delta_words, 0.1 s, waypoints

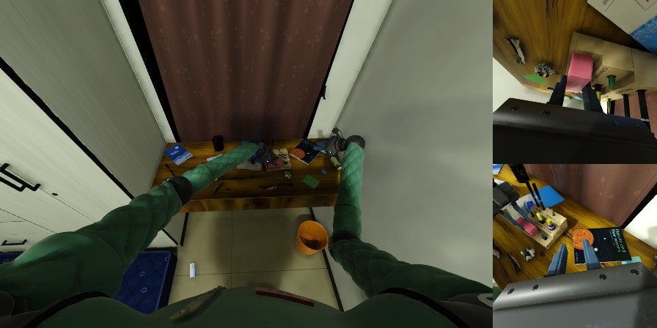R 419 727 762, -55 61 58, 61 -18 77, 29. L 180 847 741, 64 77 9, -15 1 99, 29. Base. Camera 911, 0 76 65, 100 0 0

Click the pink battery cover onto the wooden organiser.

R down 1 open 1 L left 1 down 1 cw 1 open 9 B500500500
